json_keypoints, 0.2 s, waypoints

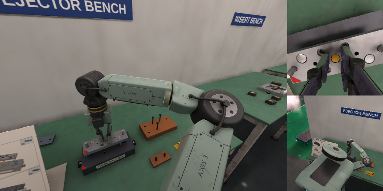R 592 46 113, 0 0 -100, -9 -100 0, 19. Base. Camera 243 -25 495, 84 -24 -49, -27 -96 0
{"arm": {"points": [592.5, 46.2, 233.4, 593.8, 65.5, 113.4, 590.2, 27.0, 113.4]}, "base": [0.0, 0.0, 0.000]}

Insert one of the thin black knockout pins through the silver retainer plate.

{"arm": {"points": [592.5, 46.2, 233.9, 594.3, 69.6, 113.9, 589.9, 23.1, 113.9]}, "base": [0.1, 0.1, 0.000]}
